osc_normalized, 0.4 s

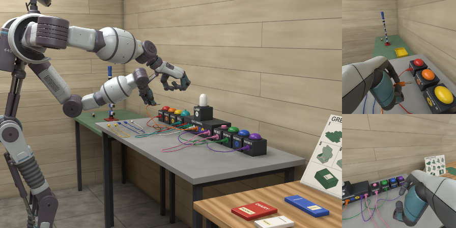R 593 -566 305, 31 35 -88, 76 -65 1, 9, tips 24 37 133, 26 79 135, 9 54 93. L 767 77 132, 46 -7 -89, 1 -100 8, 0, tips 25 -44 133, 27 -71 135, 9 -56 79. Base. Camera -360 -2345 553, 45 87 -17, 89 -46 -1

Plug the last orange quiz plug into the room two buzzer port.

[0.000, 0.000, 0.000, 0.000, 0.000, 0.000, 0.85, 0.000, 0.000, 0.000, 0.000, 0.000, 0.000, 0.000, 0.000, 0.000, 0.152, 0.180, -0.399, -0.013, 0.011, 0.188, 1.00, 0.000, 0.000, 0.000, 0.006, 0.006, 0.001, 0.000, 0.000, 0.000, 0.000, 0.000, 0.000]
